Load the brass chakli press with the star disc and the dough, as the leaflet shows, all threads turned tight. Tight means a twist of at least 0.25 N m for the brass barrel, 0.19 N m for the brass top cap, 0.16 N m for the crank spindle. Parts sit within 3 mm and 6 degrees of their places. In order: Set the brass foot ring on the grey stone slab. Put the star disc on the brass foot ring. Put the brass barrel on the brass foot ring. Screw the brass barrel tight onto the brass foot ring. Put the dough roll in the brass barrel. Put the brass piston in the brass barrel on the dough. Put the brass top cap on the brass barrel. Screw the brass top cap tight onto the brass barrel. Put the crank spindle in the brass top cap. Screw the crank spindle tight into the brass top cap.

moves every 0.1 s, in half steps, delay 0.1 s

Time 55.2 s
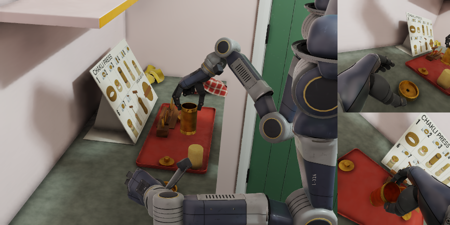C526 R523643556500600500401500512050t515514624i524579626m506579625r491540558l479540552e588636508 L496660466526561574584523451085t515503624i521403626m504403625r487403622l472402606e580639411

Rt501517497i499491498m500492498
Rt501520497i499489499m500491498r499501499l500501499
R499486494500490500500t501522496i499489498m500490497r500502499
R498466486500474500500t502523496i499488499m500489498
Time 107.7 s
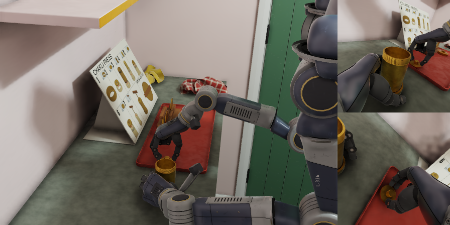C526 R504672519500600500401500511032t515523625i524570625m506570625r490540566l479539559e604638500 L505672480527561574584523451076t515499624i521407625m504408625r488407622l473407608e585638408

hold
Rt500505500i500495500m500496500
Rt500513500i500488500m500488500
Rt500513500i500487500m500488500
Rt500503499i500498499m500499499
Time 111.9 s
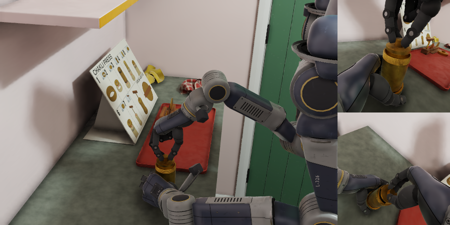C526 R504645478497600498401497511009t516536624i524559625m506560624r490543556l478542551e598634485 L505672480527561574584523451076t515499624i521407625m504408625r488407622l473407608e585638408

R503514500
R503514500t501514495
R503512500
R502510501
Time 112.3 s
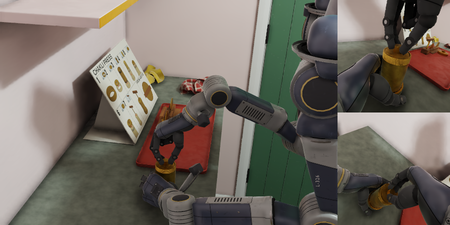C526 R504648478496600497401496511009t516536624i524559625m506560624r490543556l478542551e600635488 L505672480527561574584523451076t515499624i521407625m504408625r488407622l473407608e585638408

hold
hold
hold
hold
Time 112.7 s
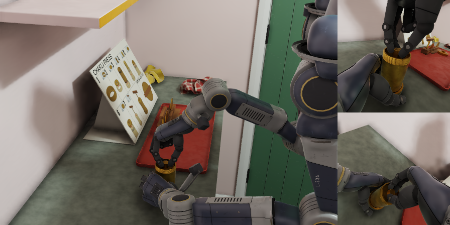C526 R504650478496600497401496511009t516536624i524559625m506560624r490543556l478542551e600636489 L505672480527561574584523451076t515499624i521407625m504408625r488407622l473407608e585638408

hold
R504496501t500513495
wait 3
R502498501t500507498i499496499m500496499
Rt501500500i500501500m500499500
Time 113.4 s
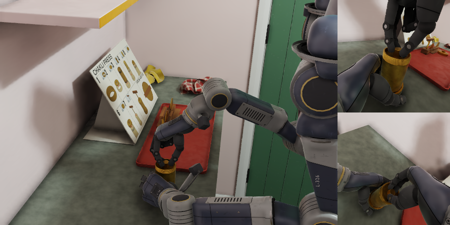C526 R504650478496600497401496511009t515536624i524559625m506560624r490543556l478542551e600636489 L505672480527561574584523451076t515499624i521407625m504408625r488407622l473407608e585638408

Rt500499500i500502500m500502500
Rt500497500i500503500m500503500
Rt500497500i500503500m500504500
Rt500495500i500503500m500503500r500498503l500500502
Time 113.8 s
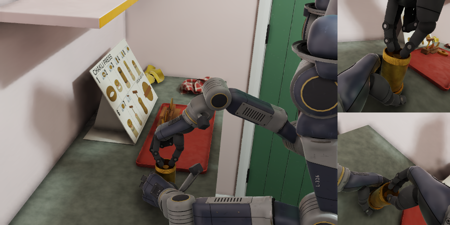C526 R504650478496600497401496511013t516534624i524561625m506562625r490543556l478542551e600636489 L505672480527561574584523451076t515499624i521407625m504408625r488407622l473407608e585638408

Ri500503500r500497504l500499503
Rr500498507l501497504
R503490500t500498500l501498505
R503474500t499497501
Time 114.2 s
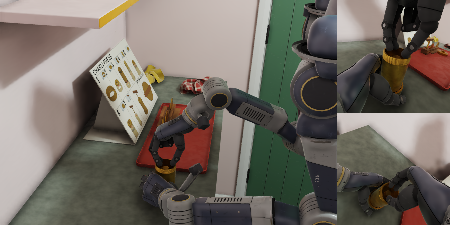C526 R504650478496600497401496511019t515530624i524565625m506565625r490540560l478540554e600636489 L505672480527561574584523451076t515499624i521407625m504408625r488407622l473407608e585638408

R504462511500508500500t500490500i500509500m501509500r500500502l500500503
R506460529501520498500t500483500i500517500m501518500r500500502
R510464554501530498500t500477500i500524500m500522501r500500502l500500502
R514474582501534498500t500479500i500520500m500520500e493496492
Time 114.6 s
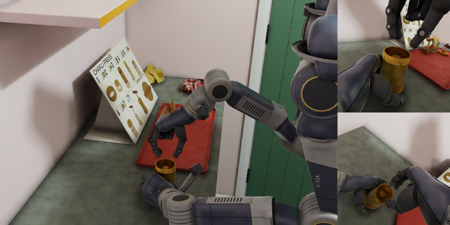C526 R505642482496600498402497521045t515517624i524577625m506577625r490540565l479539558e597634485 L505672480527561574584523451076t515499624i521407625m504408625r488407622l473407608e585638408

R518484600501536498500e497498500
R520492604501534498500t500494500e497502508
R519498606500532500500m500502500e493504512
R517502605500532500500e492504511
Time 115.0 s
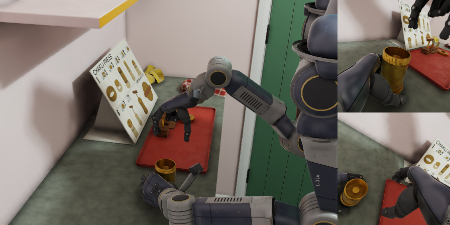C526 R508639501497600499410498543077t515500624i524593625m506592625r490541566l479539560e596634486 L505672480527561574584523451076t515499624i521407625m504408625r488407622l473407608e585638408

R519504603501530498500e488500509
R519506603501530498500
R519508603501530498500
R519512603501530498500
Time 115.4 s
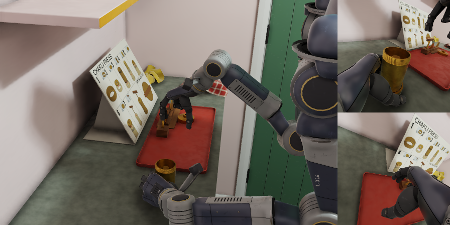C526 R512640524497600500422498563078t515500624i524593625m506593625r490541566l479539560e594634488 L505672480527561574584523451076t515499624i521407625m504408625r488407622l473407608e585638408

R519512603500530500500
R519512603500530500500
R517514602501528498500e460490503
R517516602501528498500e456486505
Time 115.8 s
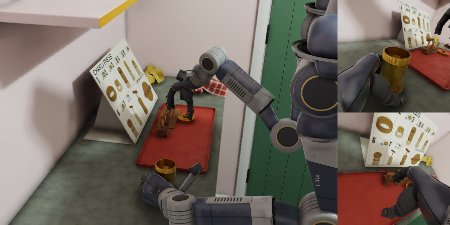C526 R516643549499600500441499580078t515500624i524593625m506593625r490541566l479539560e585632490 L505672480527561574584523451076t515499624i521407625m504408625r488407622l473407608e585638408

R518518600500530500500e455486511
R518520600502532501500e454486518
R518524600503532500500e452484524
R518528600501532498500e450482530
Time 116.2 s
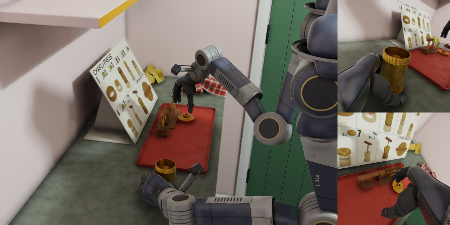C526 R519647569499600500458500591078t515500624i524593625m506593625r490541566l479539560e577630493 L505672480527561574584523451076t515499624i521407625m504408625r488407622l473407608e585638408

R517532595500532500500e452480534
R515536588500532500500
R512538568503530500500
R508536543503526500500
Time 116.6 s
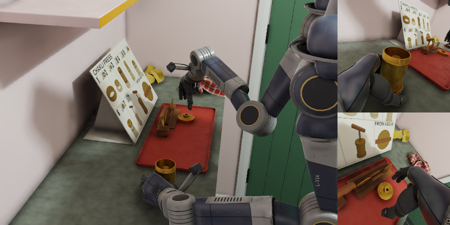C526 R523655592500600499484501599078t515500624i524593625m506593625r490541566l479539560e566625502 L505672480527561574584523451076t515499624i521407625m504408625r488407622l473407608e585638408

R505526521502518501500
R502512507
hold
hold
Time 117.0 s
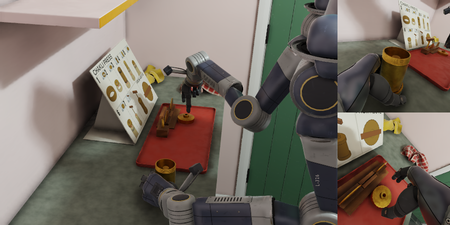C526 R524660596500600500494500600078t515500624i524593625m506593625r490541566l479539560e565624503 L505672480527561574584523451076t515499624i521407625m504408625r488407622l473407608e585638408

hold
hold
R501498498
hold
L501500498
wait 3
R500514497
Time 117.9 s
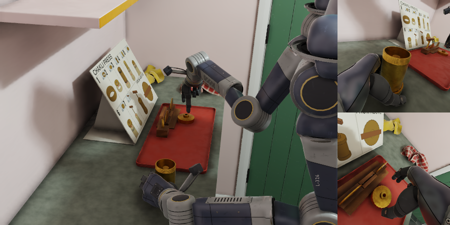C526 R524660596500600500494500600078t515500624i524593625m506593625r490541566l479539560e565624503 L505673480527561574584523451076t515499624i521407625m504408625r488407622l473407608e585638408

R500530497
R501534498
R500532500
R501530498500502500500
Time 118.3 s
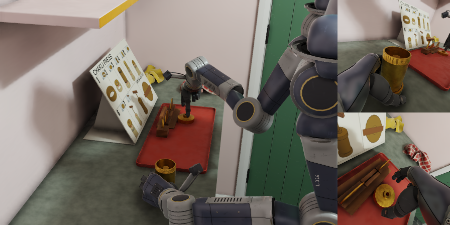C526 R524665596500600500494500600078t515500624i524593625m506593625r490541566l479539560e567626503 L505673480527561574584523451076t515499624i521407625m504408625r488407622l473407608e585638408

R503530500
R503528500
R503522500
R501512498
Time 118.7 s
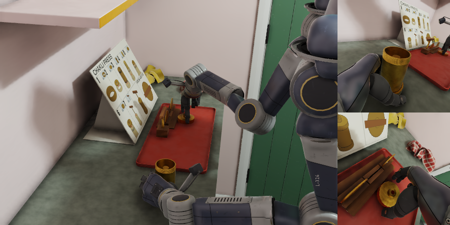C526 R524672596500600500495500600078t515500624i524593625m506593625r490541566l479539560e568627504 L505673480527561574584523451076t515499624i521407625m504408625r488407622l473407608e585638408

R501504498
hold
Rt500504500i500496500m500496500
Rt500512500i500488500m500488500
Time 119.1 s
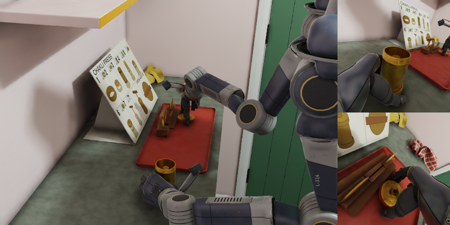C526 R524674596500600500495500600078t515500624i524593625m506593625r490541566l479539560e569627504 L505673480527561574584523451076t515499624i521407625m504408625r488407622l473407608e585638408

Ri500488500m500488500
Rt500502500i500499500m500499500
Rt501512499i499497500m500497499r500500499l500500499
Rt502526497i499490499m500490498r500500497l501500497
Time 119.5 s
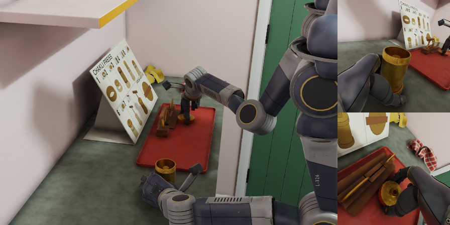C526 R524674596500600500495500600062t515508624i524585625m506585625r490541566l478539559e569627504 L505673480527561574584523451076t515499624i521407625m504408625r488407622l473407608e585638408

R503496500t502534494i499484499m500484497
R503482500t501531495i499483499r500500497l501501497
R500466500t502534493i498479498m500480496r500500497l501500498
R498456499i498480497l500500498 L501498498
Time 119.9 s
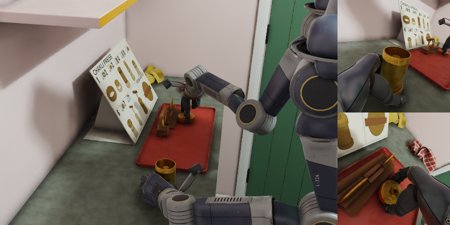C526 R524672596500600500495500600058t515511625i524584626m506584625r490541562l479540556e569627504 L505673480527561574584523451076t515499624i521407625m504408625r488407622l473407608e585638408

R501454498i498481497r500500497l500500498e481486496
R501458498t502532493i498483497m500483496l500500498
R503464500t502531494i498485498m500485497r500501497l500501498
R503480500t502529495i498486499m500486498l500501498
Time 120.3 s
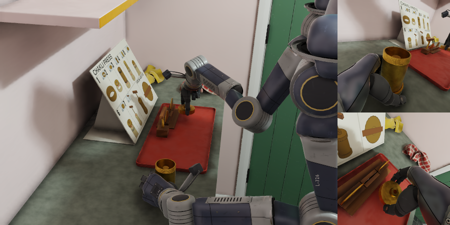C526 R523663596500600500495500600058t515510625i524583625m506583625r490540559l479540554e566625503 L505673480527561574584523451076t515499624i521407625m504408625r488407622l473407608e585638408

Rt502526496i498487499m500487498r500501498
R501498498t502524497i498488499m500488498r500501498l500501499
Rt502523497l500501499
R501494498500496500500r499501499
R499484492500482500500r499501499
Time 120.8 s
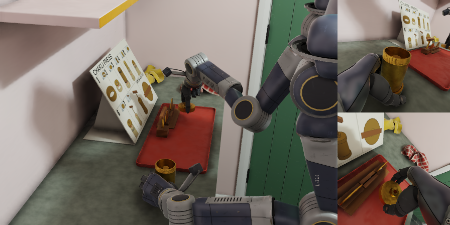C526 R524661596500600500494500600059t515510625i524583626m506584625r490542556l478541551e565624503 L505673480527561574584523451076t515499624i521407625m504408625r488407622l473407608e585638408

R500470480500464500500t502525496m500487497
R496460455500442500500t502527496i499486499m500486497
R491456431500424500500
R488458415500418500500t501528495
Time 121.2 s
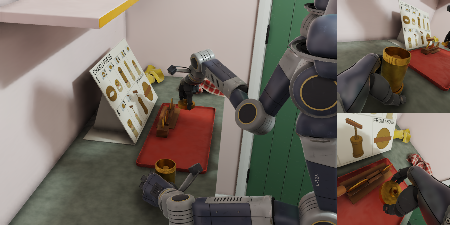C526 R522655589500600500462500592058t515510625i524583626m506583625r490543556l478542551e572629501 L505673480527561574584523451076t515499624i521407625m504408625r488407622l473407608e585638408

R487462403500418500500i498486498
R486468398498418499500
R486472398497420500500e520508497
R484474397497424500500
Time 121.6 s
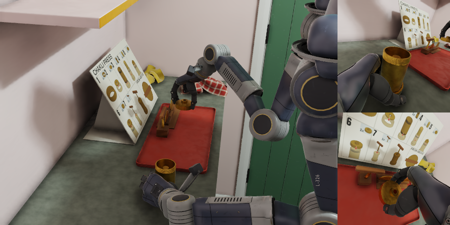C526 R519648571501600501420500559058t515510624i524583625m506584625r490543556l478542551e579632501 L505672480527561574584523451076t515499624i521407625m504408625r488407622l473407608e585638408

R484476397497426500500t502526496
R485480395498426499500
R487482396498426499500
R485482395497426500500t501525497i498488499m500487498
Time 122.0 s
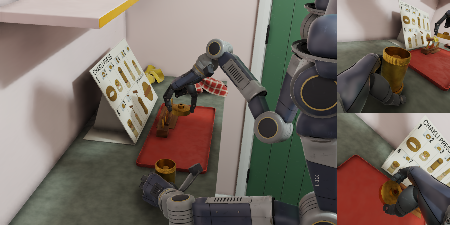C526 R515643546501600501400501500058t515510624i524583625m506583625r490543556l478542551e581633500 L505673480527561574584523451076t515499624i521407625m504408625r488407622l473407608e585638408

R484484397497426500500t501524497m500488498e476490492
R485486395498426499500e471486489
R484486394498426499500t501525496e470484490
R485488395498424499500t501526496i499487499m500487497e470482490
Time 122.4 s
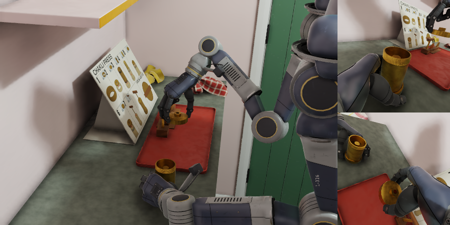C526 R512640526500600501412501452059t515510625i524583625m506583625r490543556l478542551e578632499 L504673480527561574584523451076t515499624i521407625m504408625r488407622l473407608e585638408

R486490398498426499500
R488494409497432500500t502527496i499486499m500486497
R489496420497438500500e479492522
R489498420499438502500e479498549
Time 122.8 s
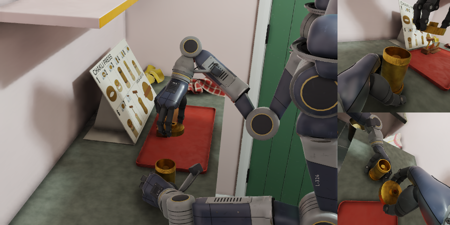C526 R508638505500600500450501413058t515510624i524583625m506583625r490543556l478542551e572628497 L504673480527561574584523451076t515499624i521407625m504408625r488407622l473407608e585638408

R488504415500428500500e468488553
R489510410498420499500e455474541
R490518423498420499500e451466529
R491526444497432500500e458466516
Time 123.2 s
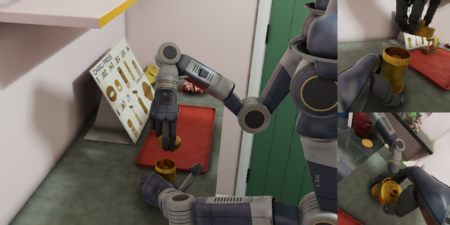C526 R505640484501600501511501401058t515510624i524583626m506583625r490543556l478542551e562623508 L504673480527561574584523451076t515499624i521407625m504408625r488407622l473407608e585638408

R497528470497456500500e475478507
R501524488499476502500
R503514500
hold
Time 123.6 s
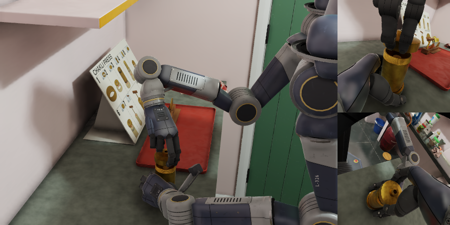C526 R504645478501600500539500408058t515510624i524583626m506583625r490543556l478542551e559620509 L504673480527561574584523451076t515499624i521407625m504408625r488407622l473407608e585638408

hold
hold
R500504500
R500510500
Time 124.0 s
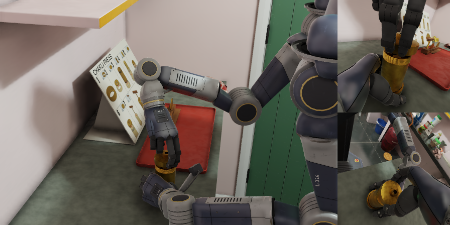C526 R503646478500600500540500408058t515510624i524583626m506583625r490543556l478542551e559620509 L505673480527561574584523451076t515499624i521407625m504408625r488407622l473407608e585638408

R500508500
hold
hold
hold
R502502501 L501500498
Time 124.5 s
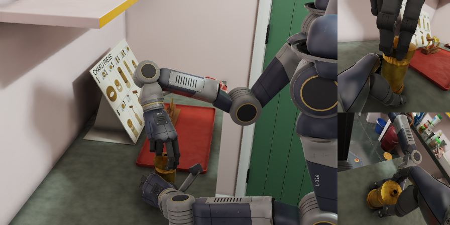C526 R503647478500600500540500408058t515510624i524583626m506583625r490543556l478542551e560620509 L504673480527561574584523451076t515499624i521407625m504408625r488407622l473407608e585638408

R502508501 L501500496
R504512501 L500500493
R504510501 L500500493
R502506501
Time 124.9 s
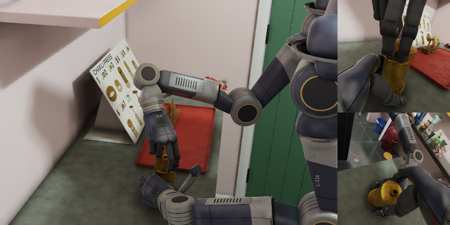C526 R503650478500600500540500408058t515510624i524583626m506583625r490543556l478542551e560621509 L504673479527561574584523451076t516499624i521407625m504408625r488407622l473407608e585638408

L501498498
hold
hold
Lt500496500i500505500m500504500r500503500l500504501
Lt499492500i500506500m500507500r500507500l500505501
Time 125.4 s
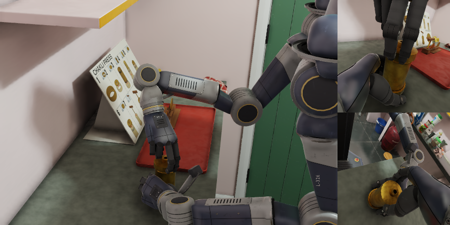C526 R503650478500600500540500408058t515510624i524583626m506583625r490543556l478542551e560621509 L504673478527561574584523451076t516499624i521407625m504408625r488407622l473407608e585638408

Lt500491500m500503500r500507500l500504501
Lt500498500i500503500m500503500r500501500
Li500506500m500505500r500504500l499499499
Lr500504500l499499499
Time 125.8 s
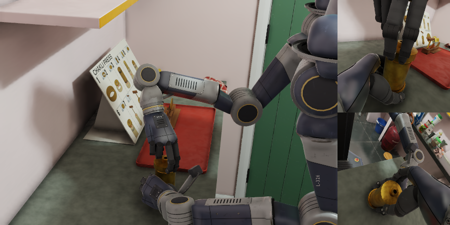C526 R503650478500600500540500408058t515510624i524583626m506583625r490543556l478542551e560621509 L504673479527561574584523451064t515492624i521414625m504413625r488412622l474416610e585638408

Lt500495500i500502500m500501500r500507499l499501499
Rt500527496 Lt501481499i500507500m500504500l499500498
Lt502468495i499514499m500507499
Lt502466493i499517498m500510498r500505500
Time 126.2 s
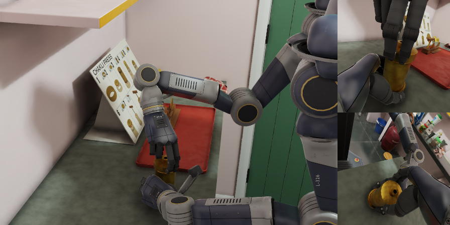C526 R503650478500600500540500408058t515510624i524583626m506583625r490543556l478542551e560621509 L504673479527561574584523451059t516490625i521418625m504414625r488418621l474418611e585638408

Li499518497m500512498l499500499
Lt500472495i500516498r500505500l499503500
Lt500477496i500512499m500509499l500503500
Lt499482498i500509500m500506500r500503500
Lt498486499i500506500m500505500r500502500
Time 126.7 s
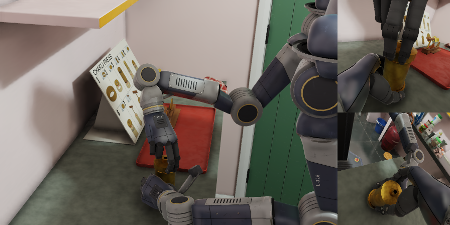C526 R503650478500600500540500408058t515510624i524583626m506583625r490543556l478542551e560621509 L504673479527561574584523451058t516490625i521418625m504415625r487418622l473420609e585638408

R502500501500502500500 Lt498491499i500504500m500504500
R502502501500514500500 Lt498492500m500505500r501502500
R502502501500534500500 Lt498489499i500506500
R502502501500566500500 Lt499484498i500508499m500506499
R500504500502592501500 Lt500479498i500510499m500507499r500503500
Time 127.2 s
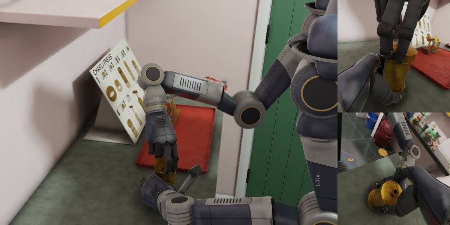C526 R503650478501600500514499401058t514510624i525583626m506583625r490543556l478542551e566625509 L504673479527561574584523451059t515491624i521418625m504415625r488418622l473420609e585638408

R502504501502604501500t503527496i497486499m501487498
R502502501500606500500 Lt499481498i500509499
R502502501500608500500 Lt499482498i500508499
R502504501500608500500 Lt499483498
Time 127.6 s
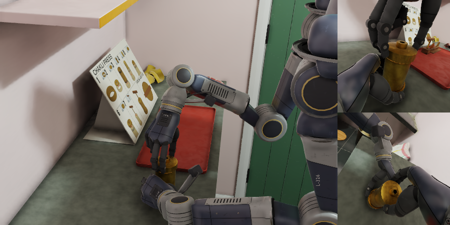C526 R503650478500600500440500420058t515510624i524583626m507583625r490543556l478542551e583634507 L504673479527561574584523450058t515490624i521419625m504415625r487418622l473420609e585638408

R502502501500606500500t502528495i498485498m500486497 Lt499484498
R503502500501606498500 Lt499485499i500507500
R502502501501608498500 Lm500506499
R502502501500608500500
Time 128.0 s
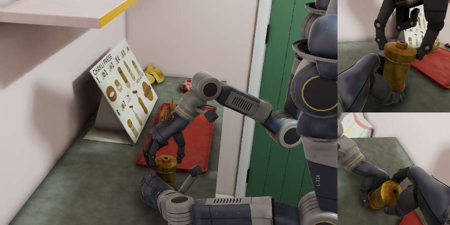C526 R503650478501600499403500477058t515510624i524583625m507583625r490543556l478542551e592637505 L504673479527561574584523450058t515491624i521419625m504415625r487418622l473420609e585638408

R502502501502606501500
R502502501501606498500t502527496i498487499m500488498
R502502501501606498500 Lt499483498
R502502501501606498500t501526496e447468436
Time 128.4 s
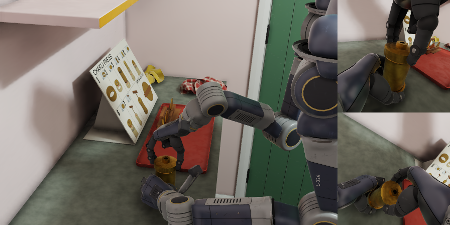C526 R503650478500600499416500554058t515509624i524582625m507583625r490543556l478542551e588635500 L504673478527561574584523451058t515491624i521419625m504416625r487419622l473420609e585638408

R502500501501606498500t501525497i498488499 L502500501
R502500501500604497500m500489498
R500500503500592500500e453450436
R500500503500578500500t502525497e474446421 Lt499484499
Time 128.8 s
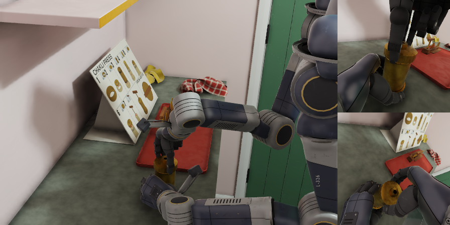C526 R503650478500600500485500599059t514509624i524582626m507582625r490543556l478542551e574624483 L504673478527561574584523451058t515491624i521419625m504415625r487419622l473420609e585638408

R503500502500574500500t503528496m500489498e482436413
R503500502500580500500t504529496m500488498e473416415
R503500502500586500500t504530495i498488498e457400431
R503500500500562500500e464424461
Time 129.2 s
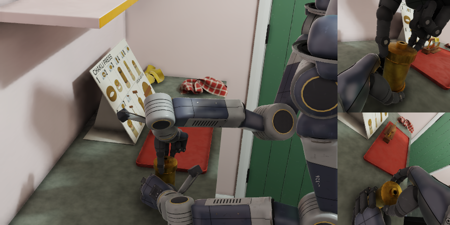C526 R503650478500600500544500590058t514509624i524582625m507583625r490543556l478542551e568607465 L504673478527561574584523451058t515491624i521419625m504415625r487419622l473420609e585638408

hold
Rt503527496
Rt503525497i498487499
Rt502523497i498489499m500489498
Rt501510500i499495500m500495500
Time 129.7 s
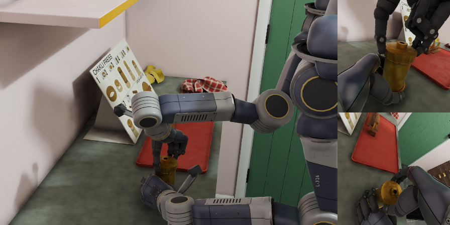C526 R503650478500600500553500584059t515510624i524583625m507583625r490543556l478542551e566603463 L504673479527561574584523451058t515491624i521419625m504415625r487419622l473420609e585638408

Rt500499500i500501500m500501500
Rt500499500i500502500m500502500
Rt500498500i500503500m500503500
R502500501500502500500t500497500i500504500m500504500
Rt500493500i500506500m500507500r500498502l500499501
Rt500495500m500504500r500498506l500499503
Rt500498500r500500505
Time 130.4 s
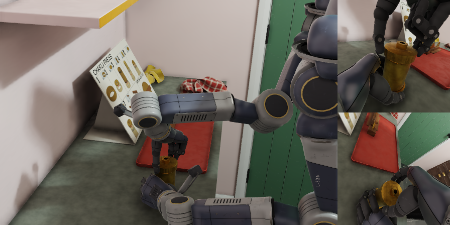C526 R503650478501600500554500584069t515505624i524588625m506589626r490542556l478541551e565603464 L504673478527561574584523451058t515491624i521419625m504415625r487419622l473420609e585638408

Rr500500504l501499506
Rl501499503
R502496501499488502500r500500502l500500503
R502490501499472502500r500500502l500500502e524510488
